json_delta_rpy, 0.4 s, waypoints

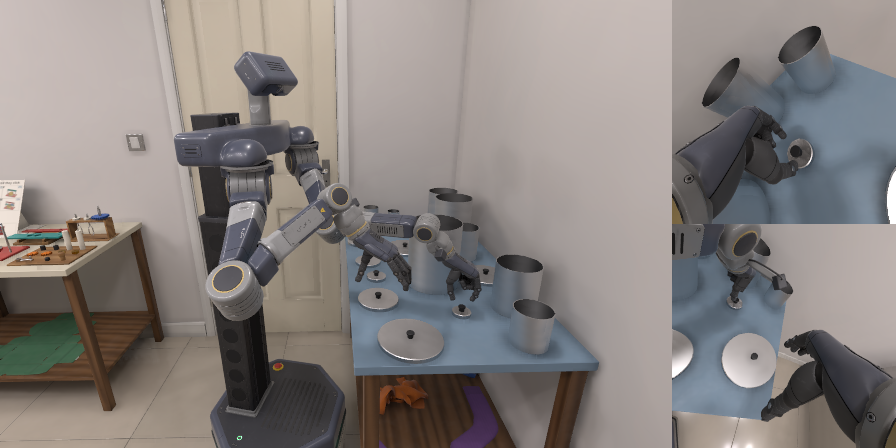R 421 -220 950, 0 0 -100, 100 0 0, 96, tips 15 -12 123, 21 106 124, 4 106 125, -13 107 122, -28 104 102. L 641 -38 819, 0 0 -100, -100 -9 0, 25, tips 15 -19 124, 15 -74 125, 6 -44 75, -10 -40 66, -21 -39 59. Base. Camera 501 -1018 1378, -22 92 -33, 97 23 -3

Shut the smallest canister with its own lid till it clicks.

{"right": {"position": {"x": 0.5, "y": 0.0, "z": 0.2}, "rotation": {"roll": 0.1, "pitch": 0.0, "yaw": 0.0}}, "left": {"position": {"x": 0.0, "y": 0.0, "z": -28.0}, "rotation": {"roll": -0.1, "pitch": -0.1, "yaw": 0.1}, "grip": 0.24, "thumb": {"thumb_x": -0.3, "thumb_y": -0.5, "thumb_z": -0.3}, "index": {"index_x": -0.2, "index_y": -0.2, "index_z": 0.0}, "middle": {"middle_x": 0.0, "middle_y": 0.0, "middle_z": 0.7}, "ring": {"ring_x": 0.1, "ring_y": -0.1, "ring_z": -0.2}, "little": {"little_x": -0.5, "little_y": 0.0, "little_z": 0.0}}, "base": {"forward": -0.1, "left": -0.1, "turn_left": 0.0}}
